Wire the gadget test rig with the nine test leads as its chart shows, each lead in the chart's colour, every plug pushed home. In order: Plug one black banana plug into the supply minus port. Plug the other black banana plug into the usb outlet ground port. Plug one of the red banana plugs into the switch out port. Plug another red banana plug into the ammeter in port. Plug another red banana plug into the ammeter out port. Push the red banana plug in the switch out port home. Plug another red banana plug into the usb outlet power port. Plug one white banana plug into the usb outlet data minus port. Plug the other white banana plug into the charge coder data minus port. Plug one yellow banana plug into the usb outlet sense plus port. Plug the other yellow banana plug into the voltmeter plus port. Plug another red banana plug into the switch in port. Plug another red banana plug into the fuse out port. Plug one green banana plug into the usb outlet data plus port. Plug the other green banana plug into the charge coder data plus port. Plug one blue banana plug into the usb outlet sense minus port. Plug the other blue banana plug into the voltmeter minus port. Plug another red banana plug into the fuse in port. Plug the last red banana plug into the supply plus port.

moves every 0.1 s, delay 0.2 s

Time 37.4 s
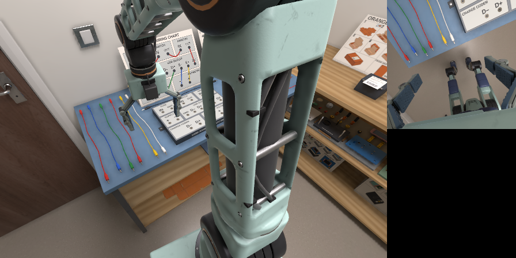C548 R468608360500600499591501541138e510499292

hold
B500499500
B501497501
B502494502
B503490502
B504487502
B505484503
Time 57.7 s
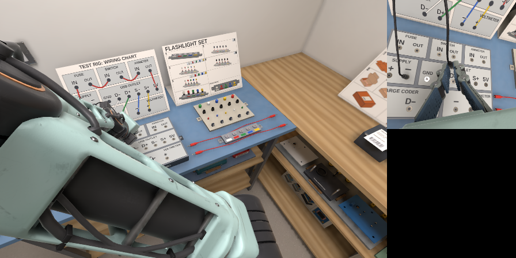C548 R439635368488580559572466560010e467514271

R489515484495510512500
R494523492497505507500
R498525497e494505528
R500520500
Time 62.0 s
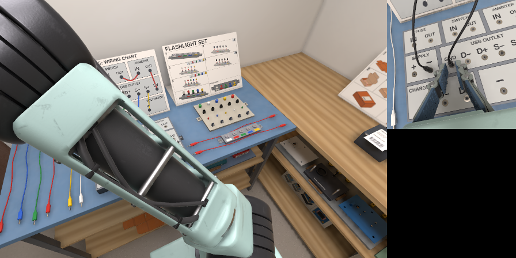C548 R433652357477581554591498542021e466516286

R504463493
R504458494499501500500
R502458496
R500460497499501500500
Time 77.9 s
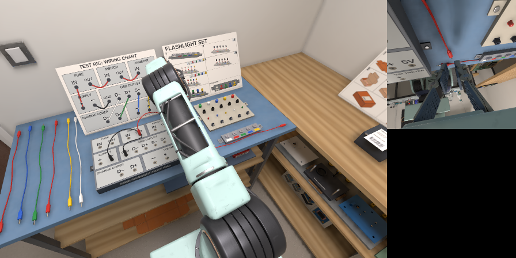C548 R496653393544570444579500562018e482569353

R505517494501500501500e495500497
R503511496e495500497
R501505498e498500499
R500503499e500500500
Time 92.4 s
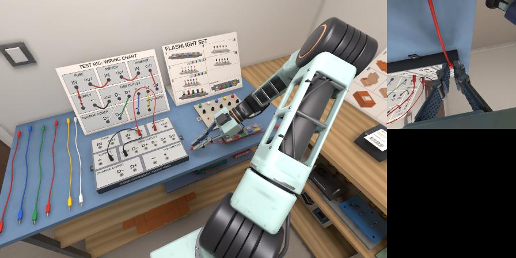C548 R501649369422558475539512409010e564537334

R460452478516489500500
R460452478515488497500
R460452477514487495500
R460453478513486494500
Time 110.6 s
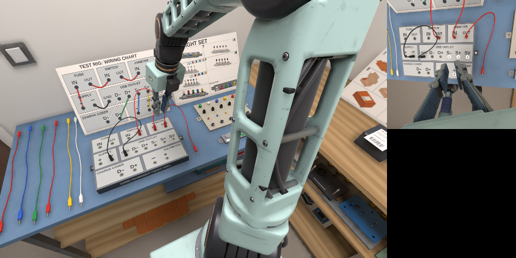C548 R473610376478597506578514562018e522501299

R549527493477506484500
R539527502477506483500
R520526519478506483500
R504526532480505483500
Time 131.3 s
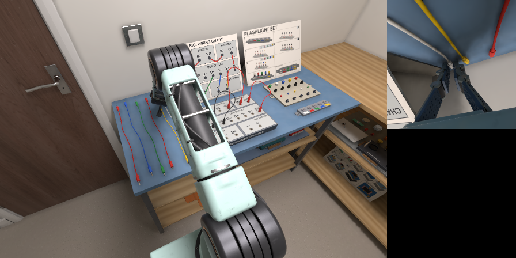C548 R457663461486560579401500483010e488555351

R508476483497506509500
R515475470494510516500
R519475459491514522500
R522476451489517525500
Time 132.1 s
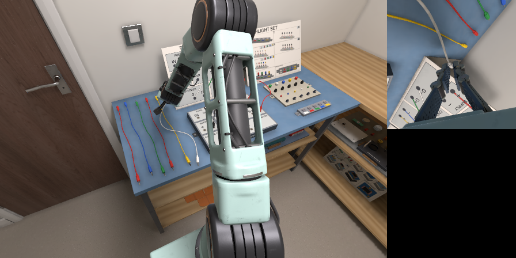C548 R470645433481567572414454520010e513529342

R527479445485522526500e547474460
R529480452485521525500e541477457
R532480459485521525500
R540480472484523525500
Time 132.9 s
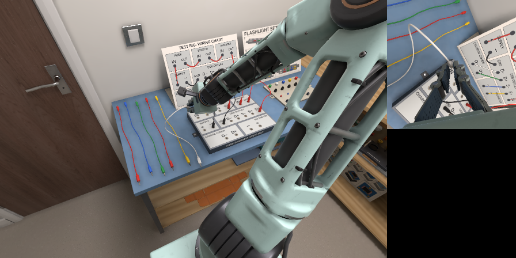C548 R500626399469576557497439580010e550509308

R561486512482525522500e493498501
R561495510482524519500e506506510
R558505510484522516500e516512516
R547517508486519513500e521517520
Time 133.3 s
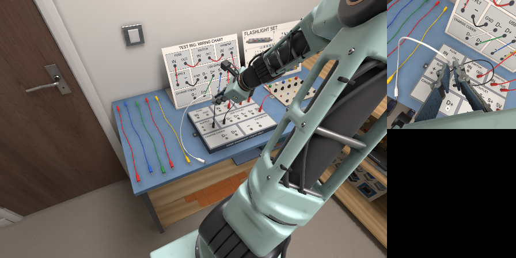C548 R527619404462579548545470584010e548506302

R535528506489515511500
R519536504493510507500
R508539501495507504500
R502537500
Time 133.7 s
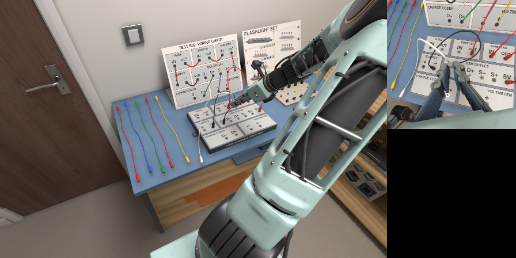C548 R546629407457580543568497573010e557514311

R500531500e516517510
R500523500
R500514500
R499506500
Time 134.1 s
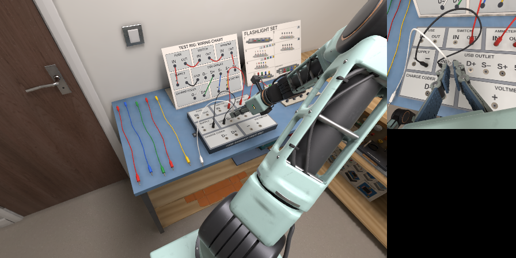C548 R547644407457580542571501570010e565522318

hold
hold
hold
R501501501
R503502503499501501500
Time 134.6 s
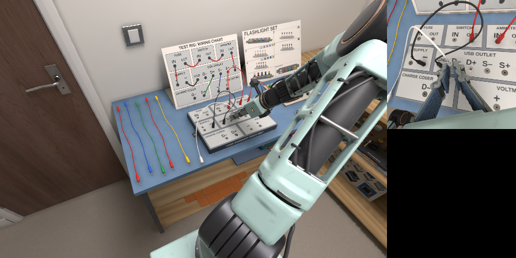C548 R547646407458580542571501570010e566525319

R503504503
R502506502
R501509501
R501510500
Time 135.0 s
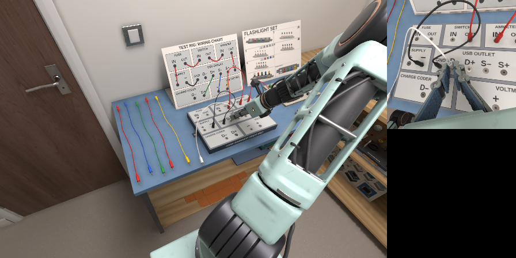C548 R547648408457580542572502569010e567526320

R500511500499500499500
R500513499
R501513499
R501514499498500499500
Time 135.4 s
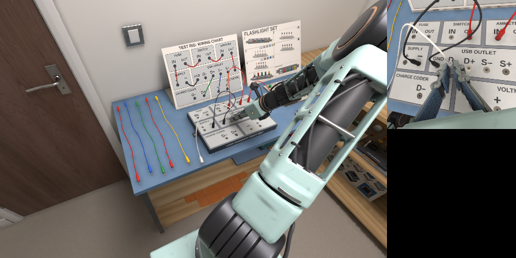C548 R548651408457580542572502569010e568528322

R501513499
hold
hold
R501506499
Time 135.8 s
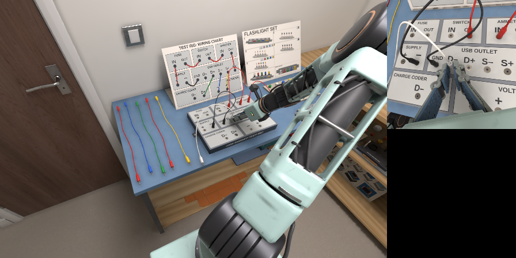C548 R548653409457580542572502570010e569529323

R501503499
R501501499
R501500499499500499510e499498500
R501500499499500499500e500499499
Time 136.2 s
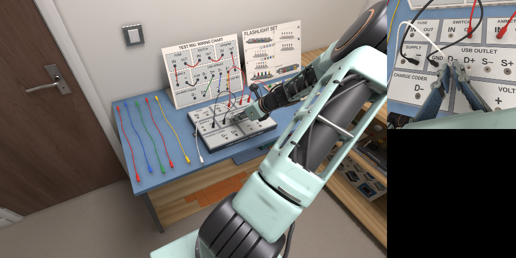C548 R548653408458581541572502570010e568529323

hold
hold
R500499500
R502494498
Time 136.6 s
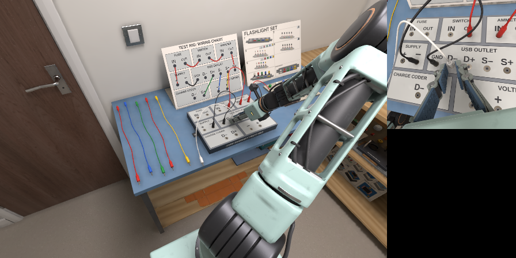C548 R548653408458581541572502569021e568529322

R503487496
R505475495
R506462494
R505448494500501499500e478471477
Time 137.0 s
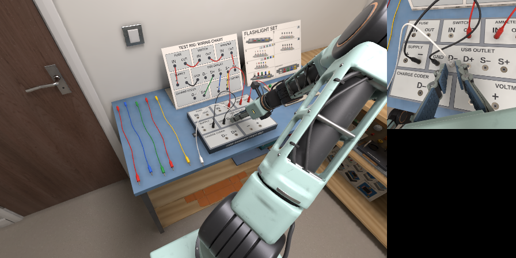C548 R549648407458581540572502569021e567526321

R503440496502502498500e474468471
R501437498505505497500e467466466
R497441498508508495497e462468463
R491454497511511493500e459472461
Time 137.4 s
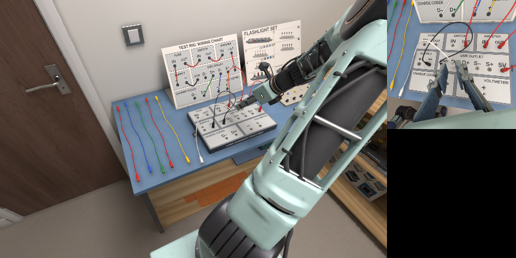C548 R551625405462581544574498567021e557514311

R486467496512514491500e458477462
R483481495511515490500
R482491494509516489500
R484497493506517488500
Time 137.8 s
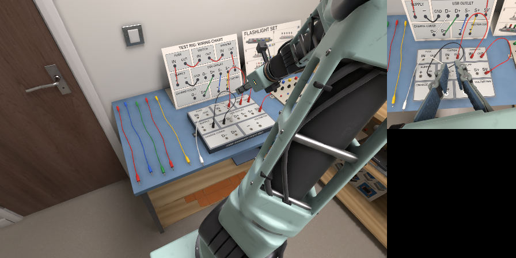C548 R546606403481576563584479550018e539501294

R486498494504518487500
R488497495501517487500
R488498494499517488500
R488500492496518489500
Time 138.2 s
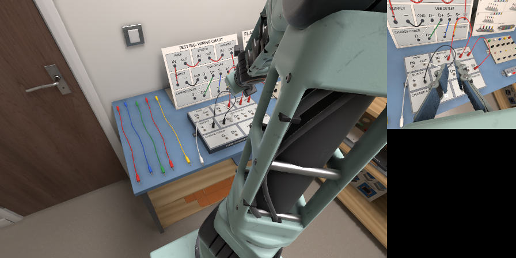C548 R540603401513571570588459525018e525498285

R488499494494518489500
R487499494490517490500e517508536
R486499495488517491500
R486500494487516493500
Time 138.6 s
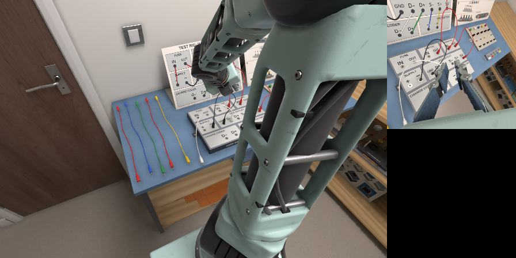C548 R534603397539571559584447508018e524498289

R485501494485515495500
R486501494483515496500
R486503494482514498500
R485505494480513500500
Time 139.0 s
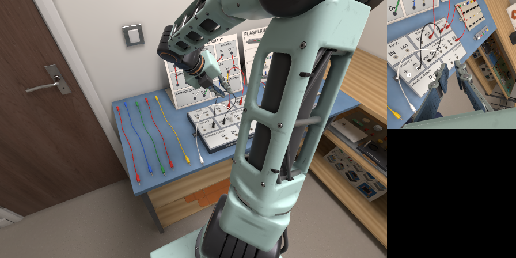C548 R527603393559576528579438500018e529504309

R485506493479512502500
R485508493478510505500
R485509493478509507500e502532536
R485510493478507510500e503534534
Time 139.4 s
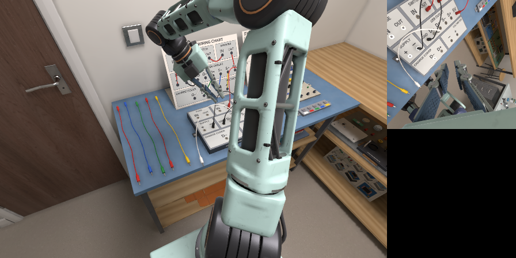C548 R519605389560580492580440505018e529516328

R484512493477505512500e499531528
R483515492477504514500e495530525
R481519491478503516500e494531525
R482527492480501516500e496532522
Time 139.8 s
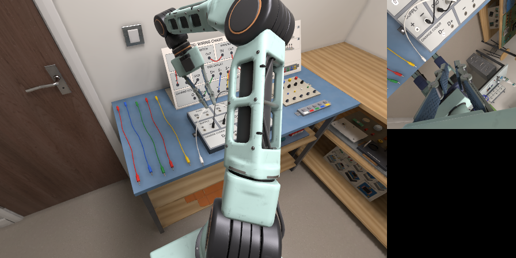C548 R512610386544579459590458516018e528529342

R484535493483500515500e499535521
R488545494486500513500
R493553496490500510500
R497555499494500507500
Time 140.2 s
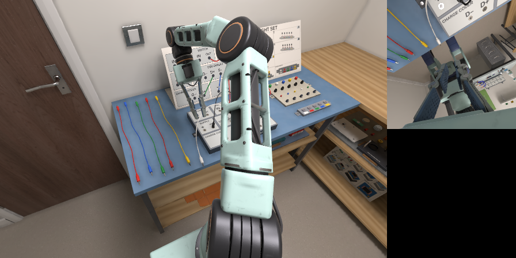C548 R504622382526572436596486523018e527544352

R499552500496500506500
R500539500497500504500
R500525500499500502500e503519505
R500513500
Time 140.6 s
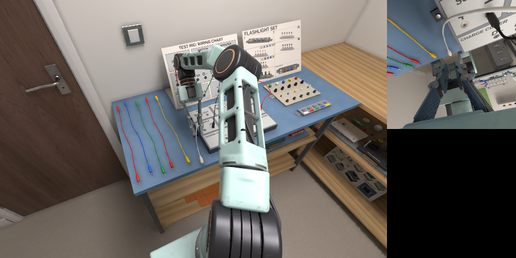C548 R503645381518567428597499524018e527561359

hold
hold
hold
R501503494
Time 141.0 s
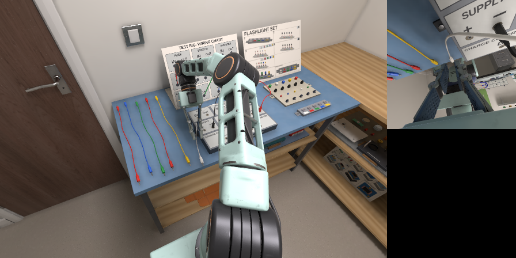C548 R503650382518567428597500524018e528567361

R502507487
R505512476500499500500
R507516468
R506518468500499501500
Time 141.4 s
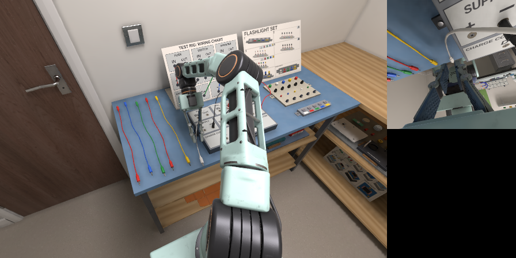C548 R503652379518567428597500524018e529565360

R505518474
R503516482
R502512490e505505501
R501507496e504505501
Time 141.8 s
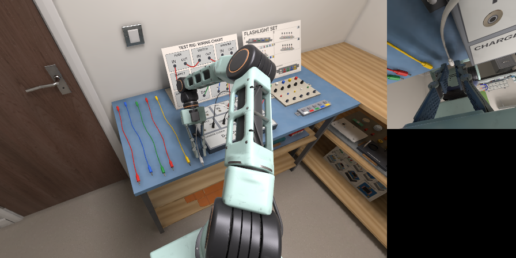C548 R506661365519567428597500525018e535561358

R500503499
R500503499500500500491
R500503499500500500491
R500503500500500500492
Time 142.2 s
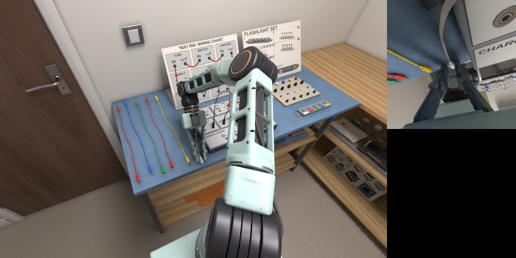C548 R507663363519567428597500525018e537562358

R500503500500500500494
R500503500500500500494
R500503500501500500495
hold
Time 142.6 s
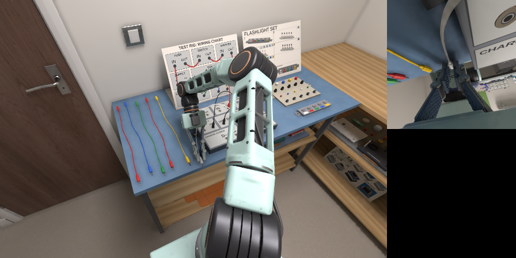C548 R507663363519567428597501525011e536562359

hold
hold
hold
R501497500
R500489501
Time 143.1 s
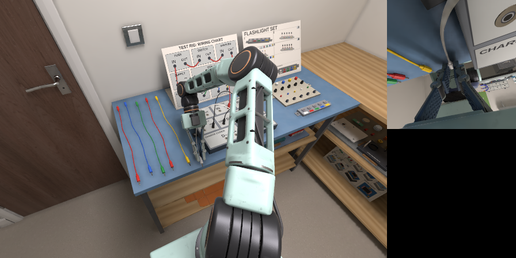C548 R506663363519567428597500526010e536562358

R499474504502500501500
R499462508504499503500
R502452511507499506500e514463481
R506447513510498509500e521456472
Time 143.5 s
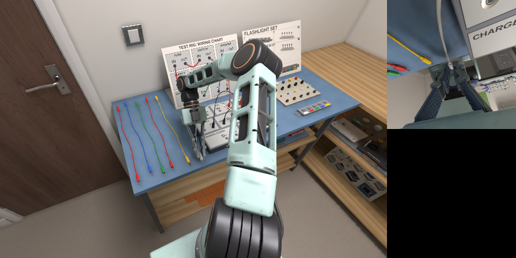C548 R506655364518569430597501526010e537557356

R512448511515497512500e526450461
R515455508518496514500e529450453
R517463506520495515500e529454447
R517471505521494515500e526460443
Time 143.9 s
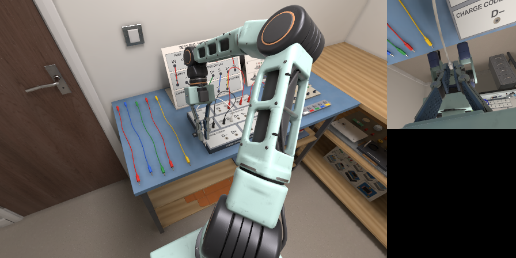C548 R509635369510581443595509530010e545537344

R516476505521494514500e523466441
R516478506522494514500
R517481506523494514500
R518483507523494513500
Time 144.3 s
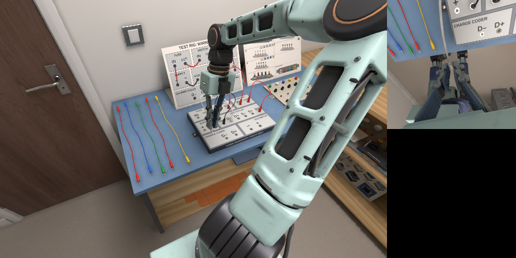C548 R516621371494596473589518542010e557518319

R520485508524494512500e525496444
R523487510524494511500
R526488511524494511500
R527491512524494510500
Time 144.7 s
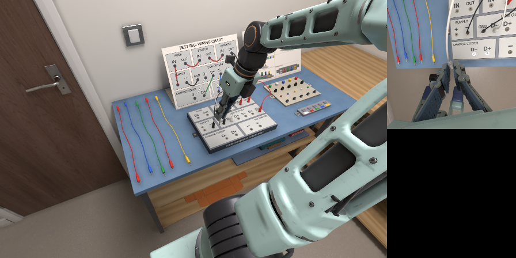C548 R525613375474596511580515559010e565511292

R525503511522495509500
R520517510519496507500
R513534507514498504500
R506547503509499502500
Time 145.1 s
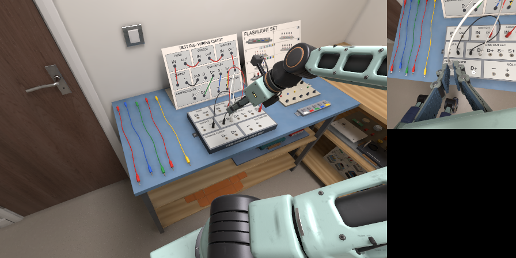C548 R536612380458582540573504568010e583522273

R502552501505500501500
R501550500503500501500
R500542499
R500535499
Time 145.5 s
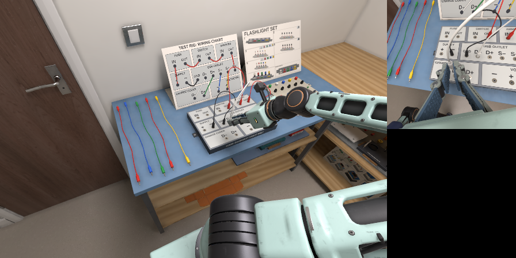C548 R539629382455574549572498570010e595537273

R500524499
R501515500
R500507499
R500502500
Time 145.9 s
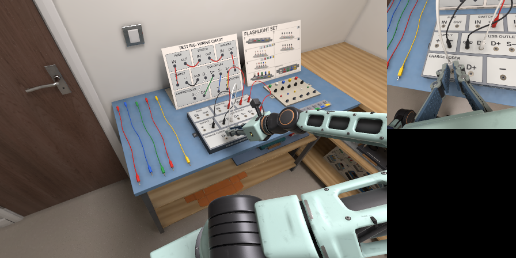C548 R539645382454574550572497570010e599543279

hold
hold
hold
hold
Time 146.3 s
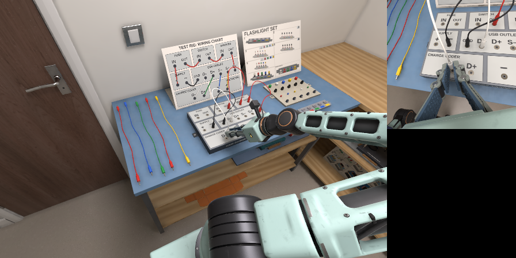C548 R539646382455574549572497570010e598543281

hold
hold
hold
hold
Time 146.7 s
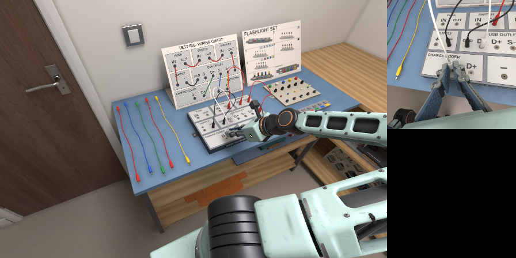C548 R539646382455574549572497570010e598543281

hold
hold
R500501499
R500502499499499500500
R500504499
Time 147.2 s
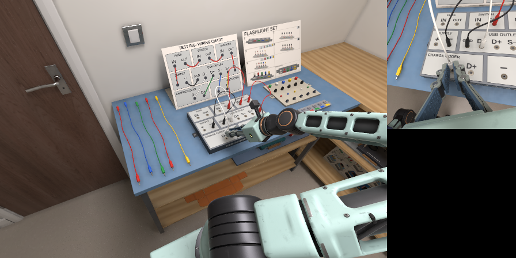C548 R539646382455574549572497570010e598543281

R500506499
R500507499
R500508499
R500510500499500500500
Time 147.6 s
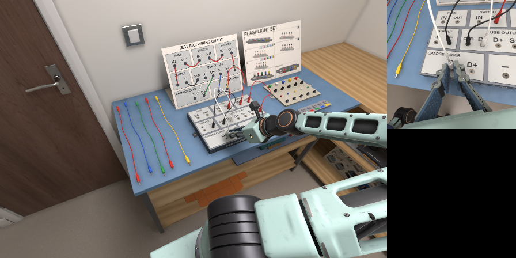C548 R539648381454575548571498570010e599544282

R501512500499500499500
R501512500
R501512499498500499500
hold
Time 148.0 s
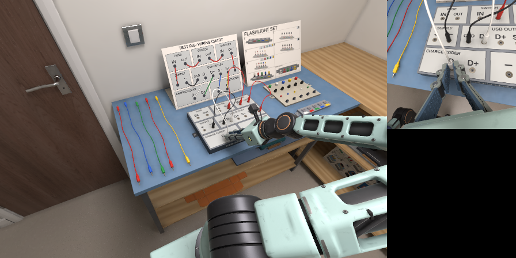C548 R539651381454574548571498571011e600546284

hold
hold
R500504500
R500502500
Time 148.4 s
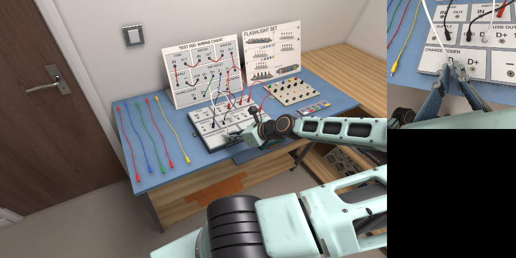C548 R539653381454574548571498571011e600547284

R500501500
R500500500499500499510
hold
hold
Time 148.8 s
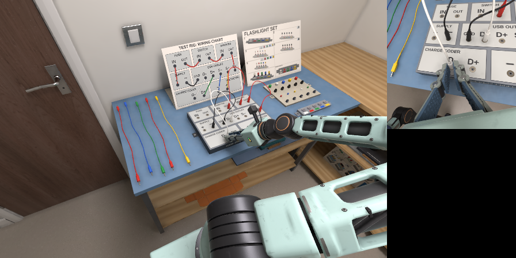C548 R539653381454575547571499571010e600546284

hold
R501499499
R502495498
R503488497
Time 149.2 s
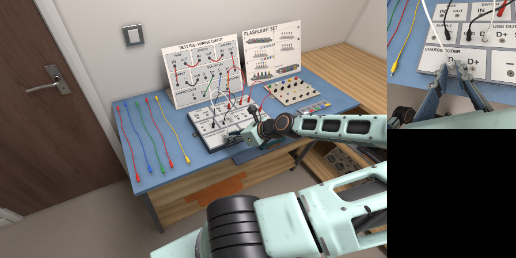C548 R539653381454576547571499571021e599545285

R504476495
R506464494
R505452495500499499500
R504443497501498498500e490486467
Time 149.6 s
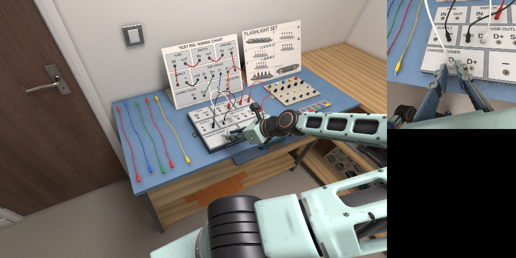C548 R540649380455576547571499571021e598542280

R501440499504495497500e491490469
R498440503506492496497e492491477
R488449511508489493500e494492493
R476462519510486491500e495492510
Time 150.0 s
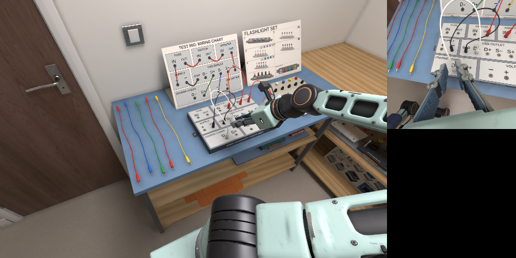C548 R542626378456576547569496572021e594535266

R464478528513483489500e495490528
R455490534515481487500e492488541
R451499537517478484500
R451504538519476481500
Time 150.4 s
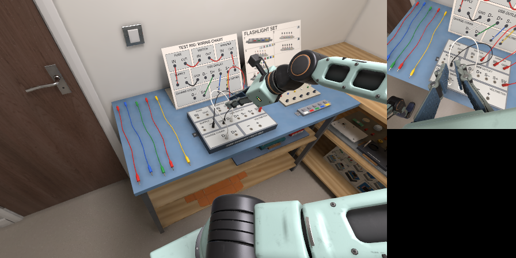C548 R535606384457575549554477581018e590530270

R450508538520475480500
R450511537520475479500
R451512536520475478500
R453512535519476479500e444480546
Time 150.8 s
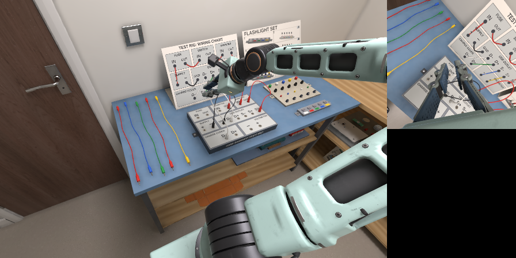C548 R511607402459573554508443582018e581524293

R462510528516481483500e447483534
R474507520512487487500e452485521
R479505516509489489500e449484514
R480505515508490490500e442484512
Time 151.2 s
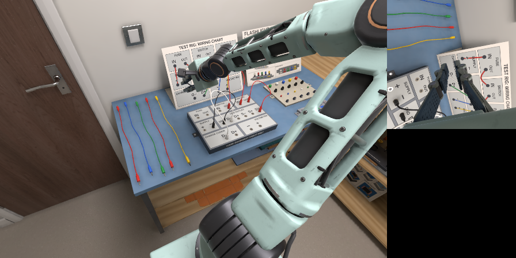C548 R491613416460570559464429560018e561517313

R480504517509490489500e439487510
R478505518509489488500
R476505520510488487500
R476506521510488487500e457504513
